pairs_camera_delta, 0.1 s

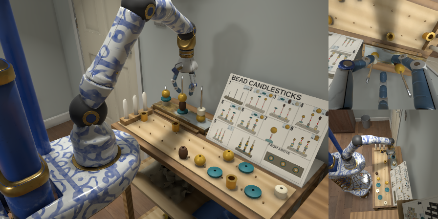R 97 -86 1174, 5 88 48, -44 -41 80, 47, tips 0 -31 147, 27 16 147, -27 16 146. Base. Camera 688, -4 -88 -47

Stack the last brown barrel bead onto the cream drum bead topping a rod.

position x=-3 y=+46 z=-32 rotation rx=-0.4 ry=+0.7 rz=+0.8 grip=+1 thumb thumb_x=+0 thumb_y=+0 thumb_z=+0 index index_x=+0 index_y=+0 index_z=+0 middle middle_x=+0 middle_y=+0 middle_z=+0
